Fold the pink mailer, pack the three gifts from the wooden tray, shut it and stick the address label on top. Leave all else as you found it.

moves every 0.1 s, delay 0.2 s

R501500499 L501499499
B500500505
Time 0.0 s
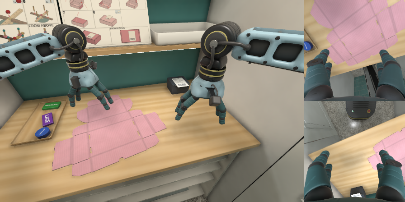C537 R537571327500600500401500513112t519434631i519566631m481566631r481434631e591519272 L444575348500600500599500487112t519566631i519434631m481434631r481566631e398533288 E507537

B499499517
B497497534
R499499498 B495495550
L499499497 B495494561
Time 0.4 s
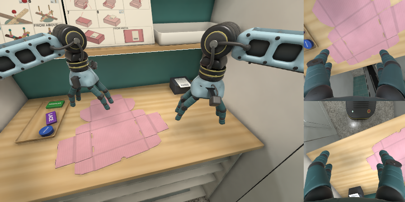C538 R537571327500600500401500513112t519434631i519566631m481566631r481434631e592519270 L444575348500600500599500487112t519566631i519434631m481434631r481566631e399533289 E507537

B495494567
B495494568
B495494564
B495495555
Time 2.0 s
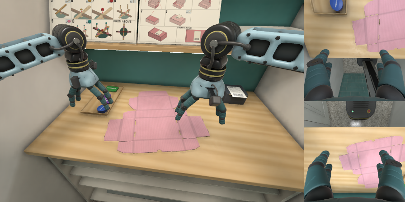C537 R537571327500600500401500513112t519434631i519566631m481566631r481434631e591519273 L444575348500600500599500487112t519566631i519434631m481434631r481566631e398533288 E507537

E484549
E476574
E473582
E478566
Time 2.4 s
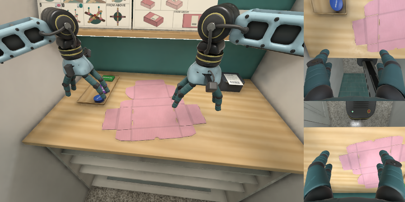C549 R530567332500600500400500506112t519434631i519566631m481566631r481434631e588514281 L435570346500600500600500494112t519566631i519434631m481434631r481566631e394528283 E503549

hold
hold
hold
hold
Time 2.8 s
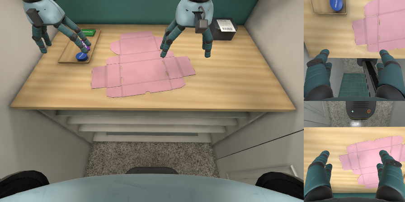C560 R524563336500600500400500500112t519434631i519566631m481566631r481434631e585511289 L429567345500600500600500500112t519566631i519434631m481434631r481566631e391525279 E500559

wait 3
R501498499 L501497499
R501492499e499493501 L501492499e501493501
R501484499e499485501 L501484499e501485501
R501476498e499478501 L500476498e501477501
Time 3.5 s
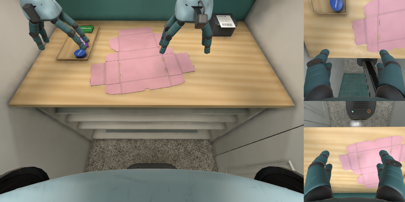C560 R524563336500600500400500500112t519434631i519566631m481566631r481434631e585512290 L428567345500600500600500500112t519566631i519434631m481434631r481566631e391526279 E500560

R501470498e498475500 L500470498e502474501
R500470498e498475500 L501470498e502475502
R500473499e498476501 L501473499e502476502
R500475499e499477501 L501475499e501476502
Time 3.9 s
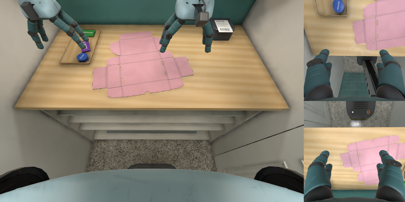C560 R524561336500600500400500500112t519434631i519566631m481566631r481434631e585512289 L428565345500600500600500500112t519566631i519434631m481434631r481566631e391526279 E500560

R501477499e499477501 L501476499e501476501
R501478499e500477501 L501477499e501477501
R501476499e499477501 L501475499e501476501
R501475499e499477501 L500475499e501476501
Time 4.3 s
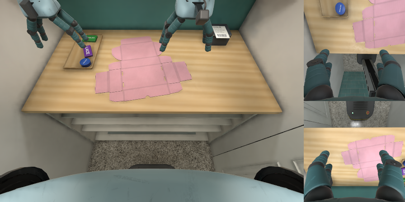C560 R524562336500600500400500500112t519434631i519566631m481566631r481434631e585512289 L428565345500600500600500500112t519566631i519434631m481434631r481566631e391526279 E500560

R501478499e499478501 L500478499e501477501
R501485498e500481502 L500485498e500481501
hold
hold
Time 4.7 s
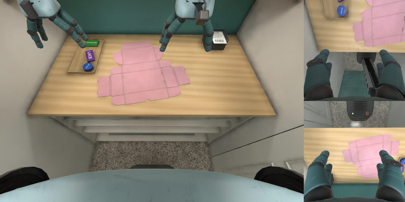C560 R524562336500600500400500500112t519434631i519566631m481566631r481434631e585511289 L428566345500600500600500500112t519566631i519434631m481434631r481566631e391525279 E500560

L501499499
hold
hold
hold
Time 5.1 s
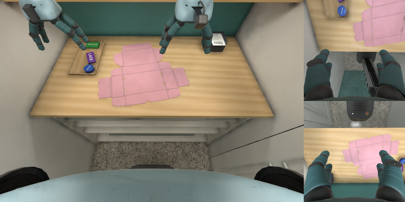C560 R524563336500600500400500500112t519434631i519566631m481566631r481434631e585511289 L428567345500600500600500500112t519566631i519434631m481434631r481566631e391525279 E500560

R498505501501491500500 L504504498500499497500
R494513505502480500500 L507510499500498493500
R490523510504466499500 L511517499500498489500
R487530513505456499500 L513521500501497487500
R486534515506449499500 L515524499501497484500
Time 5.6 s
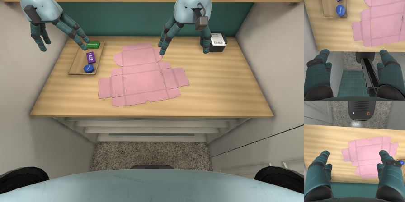C560 R522566338500600501401500485112t519434631i519566631m481566631r481434631e584513292 L430569345505600500600495501112t519566631i519434631m481434631r481566631e389527279 E500560

R485535515506447499500 L516527499501496482500
R485534515506447497500 L517528499500496481500
R485535514507447496500 L518529499500496481500
R485535514507447495500e487518512 L518529499500496481500
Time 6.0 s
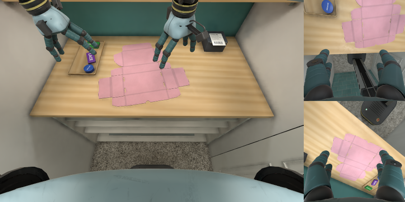C560 R516580344499600508434506425112t519434631i519566631m481566631r481434631e581521297 L436580345527596501596473506112t519566631i519434631m481434631r481566631e386533277 E500560

R485535515507447495500e486517511 L518529499500496481500
R486535515507447494500 L518529499500496481500
R486535515508448493500 L518529499499496481500
R486536515508448492500 L518529499499496481500
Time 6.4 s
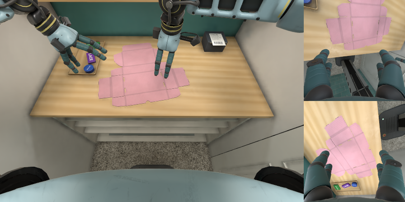C560 R511591349498599514487514402112t519434631i519566631m481566631r481434631e576527301 L443589345546589502588454510112t519566631i519434631m481434631r481566631e383540274 E500560

R485536515508448491500 L518530499499497481500
R485536515508448490500 L519530499499497481500
R485535515508448490500 L519530499499497481500
R485535515508448488500 L519530499499497481500
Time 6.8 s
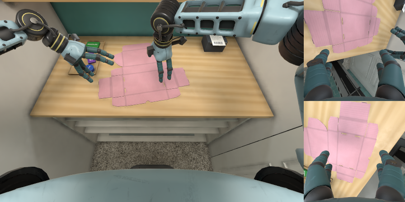C560 R506604355497598521550520416112t519434631i519566631m481566631r481434631e570535304 L449600345565576503574435514112t519566631i519434631m481434631r481566631e383548274 E500560

R486535515509449487500 L518530499498497481500
R486535515509449486500 L517528499498497482500e508522508
R486534515509451487500 L516526499498497484500
R488529513507458488500 L514522499499498487500
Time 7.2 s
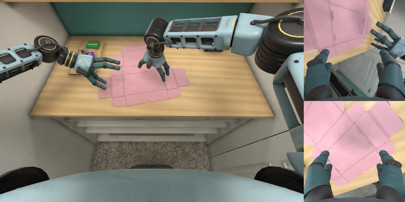C560 R500617361496596528593514465112t519434631i519566631m481566631r481434631e563543306 L456610345581558504557420519112t519566631i519434631m481434631r481566631e384556275 E500560

R492522510506468491500 L511517498499499490500
R496512505504481495500 L508510498500499494500
L504504498500499497500
hold
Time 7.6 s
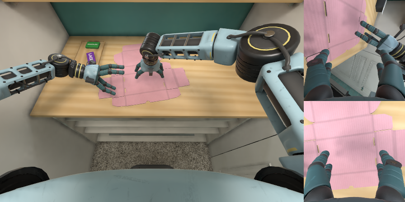C560 R496627366494594533599501514112t519434631i519566631m481566631r481434631e558548306 L461618345589545505543412521112t519566631i519434631m481434631r481566631e387562277 E500560

hold
hold
R501499499500500500500
hold
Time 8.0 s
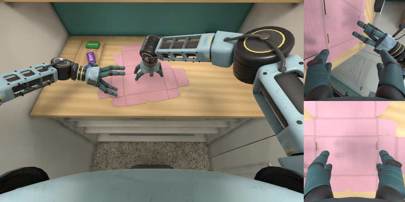C560 R495628366494594534598500518112t519434631i519566631m481566631r481434631e558548306 L461618345590543505541411522112t519566631i519434631m481434631r481566631e387562277 E500560

L502498498
hold
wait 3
Le501509498
L502499499e502518495
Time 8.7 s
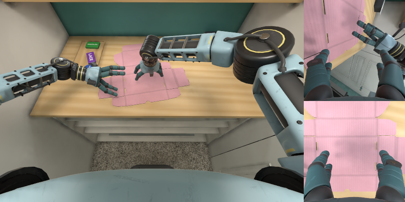C560 R495628366494594534598500518112t519434631i519566631m481566631r481434631e558548306 L461618345590543505541411521112t519566631i519434631m481434631r481566631e387562277 E500560

Le503525492
Le504526491
Le506528492
Le507528492
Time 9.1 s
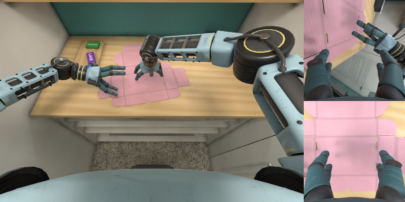C560 R495628366494594534598500518112t519434631i519566631m481566631r481434631e558548306 L462618345590543505541412521112t519566631i519434631m481434631r481566631e387569274 E500560

L501499499500500500500e510529492
L501499499e512530492
Le515531492
Le518531492
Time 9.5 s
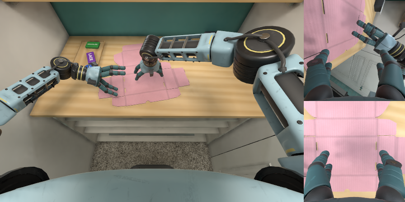C560 R495628366494594534598500518112t519434631i519566631m481566631r481434631e558548306 L462618345590543505542412521112t519566631i519434631m481434631r481566631e390579270 E500560

Le521531493
Le518524495
hold
L501499499
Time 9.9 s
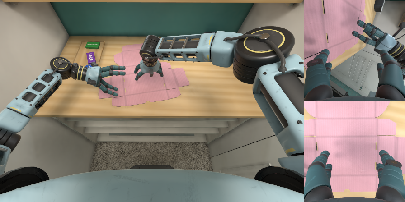C560 R495628366494594534598500518112t519434631i519566631m481566631r481434631e558549306 L461618345590543505541412521112t519566631i519434631m481434631r481566631e396590267 E500560

hold
hold
R500509499 L501500499t500493500i500507500m500507500r500493500
R500518500 L501501499t500488500i500512500m500512500r500488500
R500526500 L501502499t500488500i500512500m500512500r500488500
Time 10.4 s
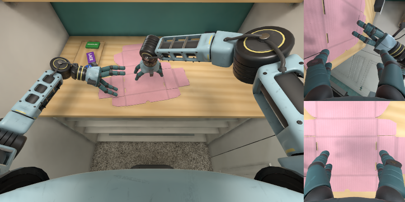C560 R495628367494594534598500518112t519434631i519566631m481566631r481434631e557549306 L461618345590543505541412521112t519564631i519436631m481436631r481565631e397591267 E500560

R500528500 L501503499t500489500i500511500m500511500r500489500
R500524499 L501503499t500489500i500511500m500511500r500489500
R500518499 L501502499t500489500i500511500m500511500r500489500
R500511498 L501502499t500489500i500511500m500511500r500489500
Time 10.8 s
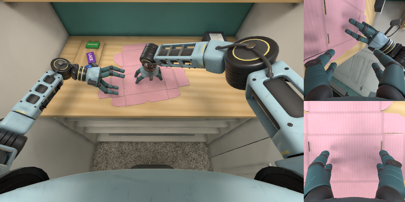C560 R495639367494594533598500518112t519434631i519566631m481566631r481434631e554555305 L461620345590543505541411521078t519546631i519452631m481452631r481548631e397591267 E500560

R501506498 L501502499t500489500i500511500m500511500r500489500
R503506494 L501503500t500489500i500511500m500511500r500489500
R505506489498501500500 L501503501t500488500i500511500m500511500r500489500
R509506478496502499500e510493501 L501503501t500495500i500512500m500512500r500488500
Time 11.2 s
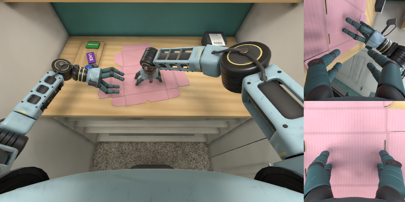C560 R495640367493594534598500518112t519434631i519566631m481567631r481434631e554556306 L461620346590543505541411521055t519534631i519463632m481463632r481537632e397591268 E500560

R513506467494502499500 L501502499t500495500i500505500m500505500r500495500
R516506460493503499500m500496502 L501502499t500498499
R516505457493503499500r500505502 L501502499t500491498i500510497m500510497r500490497
R517505458492503499500m500495502 L502502500t500499499i500502499m500502499r500498499
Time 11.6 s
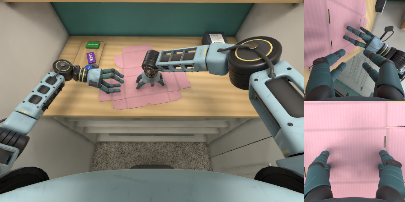C560 R498640358495596529599500516112t519434631i519566631m481569630r481430629e559553306 L461622346590543505541411521039t519527631i519472632m481472632r481529632e398592268 E500560

R518505458492503499500m500494502r500506503 L502502500t500494499i500511498m500511498r500489498
R518505459491504499500r500507503 L501502499t500503501i500498501m500498501r500502501
R519505459491504499500m500493503r500508503 L501503499
R519505459490504499500r500509503 L501503499
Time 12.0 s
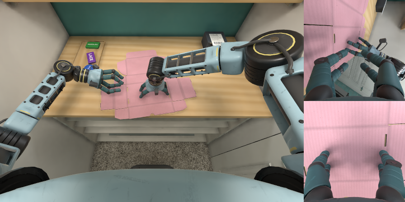C560 R504641342498598519599500511112t519434631i519566631m481568630r481430630e567549306 L461623346590543505541411521029t519523631i519478630m481478630r481522630e398592268 E500560

R520505459490504499500m500493503
R522505460490504499500m500492503r500509504 L501502500
R523505461491504499500r500509504 L501502500
R525505462492505499500m500492503r500510504 L501503500
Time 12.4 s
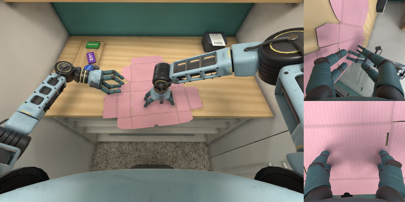C560 R510641330499600509600500507112t519434631i519566631m481568630r481432630e574548305 L461624346590543505541411521034t519525631i519475631m481475631r481525631e399592268 E500560

R527505464493505500500m500492503e523497494 L501502499
R525505471495505500500r500511504 L501502499
R521505478497504500500 L502502499
R514505486r500511503
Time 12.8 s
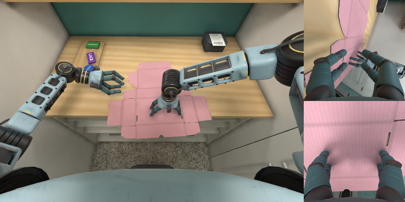C560 R519642318500600501600500501112t519433631i519566631m481566631r481433631e582547302 L461625346590543505541411521034t519525631i519475631m481475631r481525631e399593268 E500560

L501501500
hold
Rt500502501
Ri500501500
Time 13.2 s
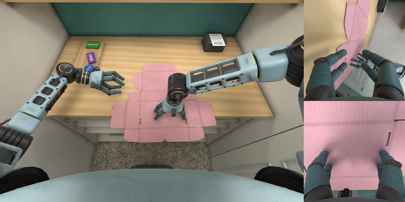C560 R521642316500600501600500500112t519433631i519566631m481566631r481434631e585546302 L462626346590543505541411521034t519525631i519475631m481475631r481525631e400593268 E500560

R503504497
R503497497
R502490499t499502501
R498490505500499500500t499502501r500507503
R493495511500498500500t499500500m500501500r500499500
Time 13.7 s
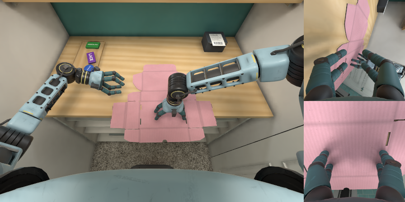C560 R521640315500600500600500500112t519434631i519566631m481562633r481440633e585545301 L461626346590543505541411521034t519525631i519475631m481475631r481525631e399593268 E500560

R493504509500498500500t500499499m500505498r500493498
R496510505r500492497
R500510501
R501508499m500502499r500497499
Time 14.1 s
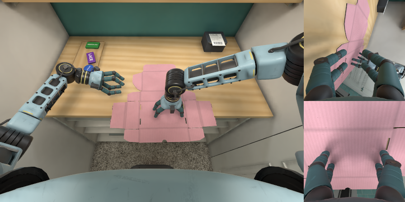C560 R519641318500600500600500502112t518434631i519567631m481565632r481436632e583546302 L461626346590543505541411521034t519525631i519475631m481475631r481525631e399593268 E500560

R502505496i500499500
R503505492
R504505489500502500500m500501500r500498499
R506505486r500498499
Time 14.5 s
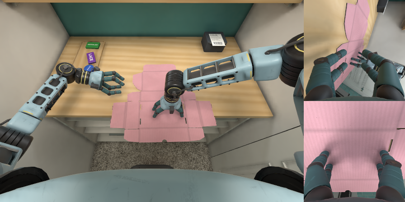C560 R519642318500600500600500502112t518434631i519567631m481565631r481435631e582547302 L461626346590543505541411521034t519525631i519475631m481475631r481525631e399593268 E500560

R505505488500502500500t500501501m500502500
Rr500498500
hold
Rm500502499
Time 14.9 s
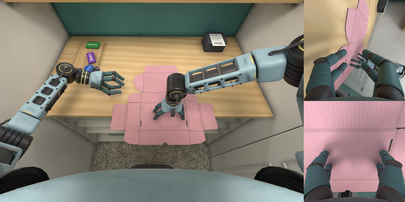C560 R520642316500600501600500500112t519433631i519566631m481565632r481434631e584547302 L461626346590543505541411521034t519525631i519475631m481475631r481525631e399593268 E500560

Ri500499501
Rm500503499
R503506496504501500500m500503499r500498499
R503507495510501500500t500502501
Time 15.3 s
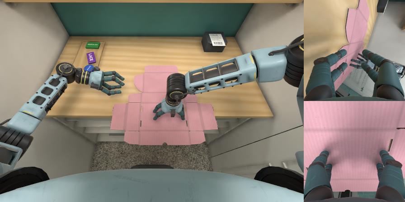C560 R520642315500600501600500500112t519433631i519566631m481565632r481434631e584546302 L461626346590543505541411521034t519525631i519475631m481475631r481525631e399593268 E500560

R503508495516501500500i500498500
R503508495519500500500 L503500500
R503509495521500500500e493503503 L507505507
R503509495522500500500t500503501m500504498r500499499 L514511515
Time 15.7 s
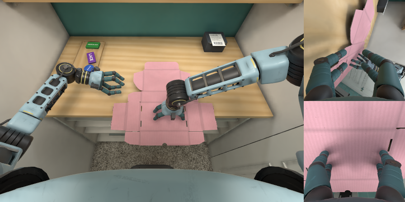C560 R520642315500598521600500500112t519433631i519566631m481565632r481433631e584546302 L462626347590543505541411521034t519525631i519475631m481475631r481525631e400593269 E500560

R503510496522501500500 L524516523
R503510497521501500500t500504501 L533518525
R503510498521501500500 L543514519
R503509499519500500500 L549510512
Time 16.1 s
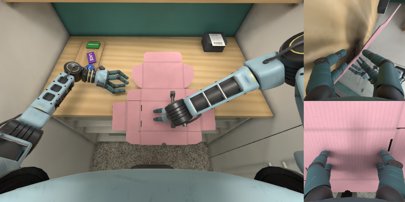C560 R520642315500589547600500500112t519433631i519566631m481565631r481433630e581548304 L470631355590543504541411521035t519526631i519475631m481475631r481525631e408594277 E500560

R502509500515500500500 L552506506
R501507503509500500500t499503501m500503499r500500501 L554504504
R501506505500500499500 L549503503r500505501
R501505506492499498500i500498502m500498501r500501501 L540502504r500505501
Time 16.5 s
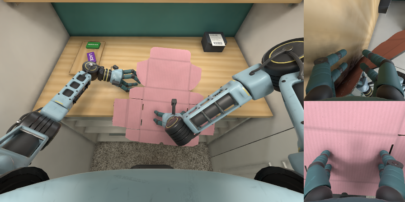C560 R520643314499580560600501499112t520436632i519567630m481570629r481433630e577554305 L485634357590543504541411521035t519526631i519475631m481475631r481522630e417595282 E500560

R501504507485499498500t499499500i500497502r500502501 L525502502500499501500
R501504507480499498500t498498500m500496502e506482499 Lr500503500
R501504507478500498500t498498500m500496502r500503501e507484499 L502501501r500502500
R500504507477500499500t498498500m500496502e510491497
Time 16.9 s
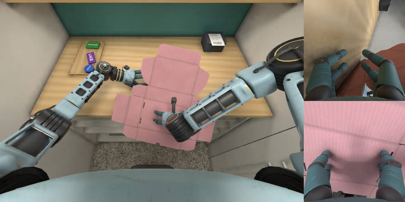C560 R520642314499587549600501499112t520436632i519567631m481569630r481432631e580550304 L495634357590543505541411521035t519526631i519475631m481475631r481526631e422596284 E500560

R500505507476499499500t498498499e510500497
R500507508476499498500t498497499m500499500r500501500e505503499
R500508507477499499500r500499500 L500500501r500501500
R500508507479499499500i500496502r500499500
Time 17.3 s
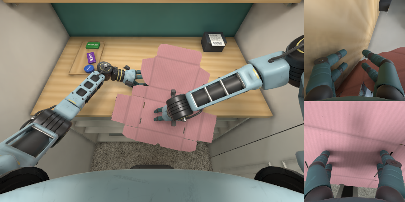C560 R520641315500597524600501499112t518434631i519567631m481566631r481435631e584546303 L495634358590543505541411521035t519526631i519475631m481475631r481526631e422596284 E500560

R500509506483499500500
R501509506488499500500i500494502
R500510510492498500500t501501501 L501499502499501501500r500501500
R499510515i500493503 L501498502498502502500
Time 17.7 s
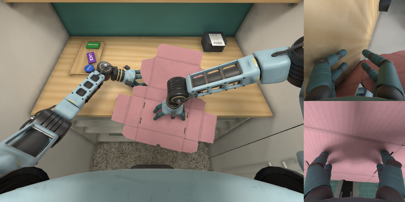C560 R520640315499600503600501498112t516433631i519569630m481566631r481434631e585547302 L495634358590543505541411521035t519526631i519475631m481475631r481526631e422596284 E500560

R498510520i500492503 L502498503497504503500
R499509523499499499500 L501498504496505503500
R500508523t503502501i500490504 L502497504495505503500
R501507522i500490504 L502496504496505503500
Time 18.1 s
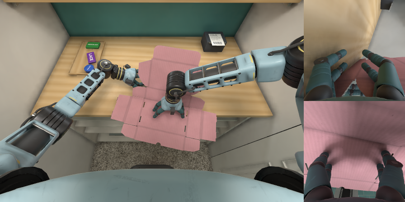C560 R519641321500600501600500500112t515432631i519569630m481566631r481433631e583548303 L496633358589545499544413523035t519526631i519475631m481475631r481526631e424594287 E500560

R501507519t504503501i500490504 L502496502496504503500
R501506515r500502500 L502496501497503503500r500499500
R501506510t504504500i500490503 L502498500498502503500
Rt504504501
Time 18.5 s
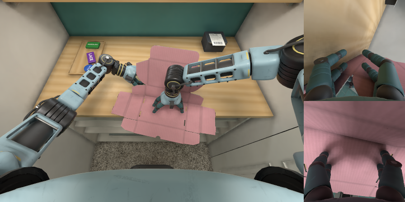C560 R519641326500600500600500500112t518433631i519568631m481566631r481433631e582549303 L496632358588547492547415525035t519526631i519475631m481475631r481526631e427590290 E500560

R501506503i500489503m500500501r500502501 L501500500
hold
Rr500503501
Rr500503501
R501504502m500499500
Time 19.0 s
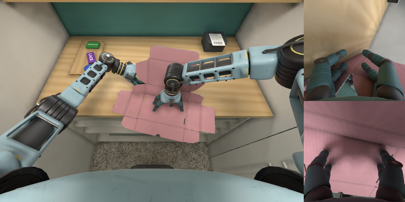C560 R519641327500600500600500500112t520434631i519566631m481567631r481433630e581549303 L496632358587548491548416525035t519526631i519475631m481475631r481526631e428589291 E500560

R501500502500501500500t500504501i500491503
R502500501500505500500t500504502r500503502
R503500500500511500500m500498501
R504501498500516500500t500502501
R504501496500518500500t500502501i500496502 L501499498
